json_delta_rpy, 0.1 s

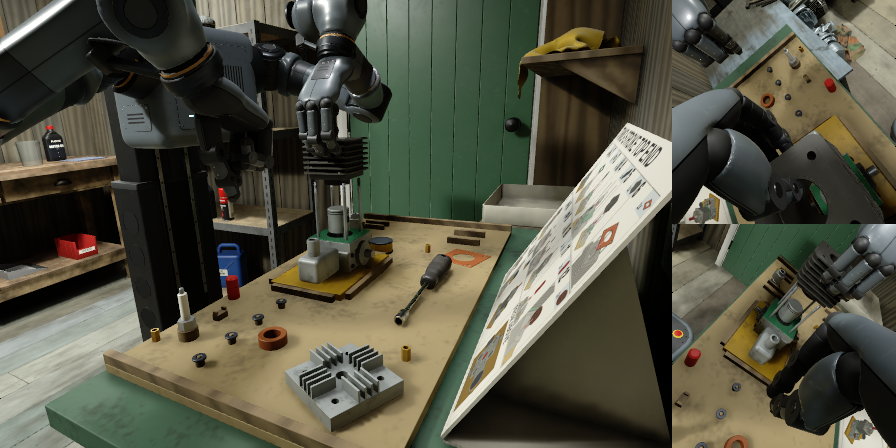R 465 -289 214, 0 0 -100, -5 100 0, 0, tips 14 38 123, 24 48 124, 6 44 69, -13 42 61. L 453 -64 248, -2 30 -95, -4 95 30, 21, tips 17 -29 123, 25 -66 125, 6 -67 124, -14 -65 120. Base. Camera 848 -650 301, -53 81 -26, 84 54 -5

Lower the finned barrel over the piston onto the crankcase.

{"left": {"position": {"x": 0.2, "y": 0.2, "z": -2.3}, "grip": 0.06}}
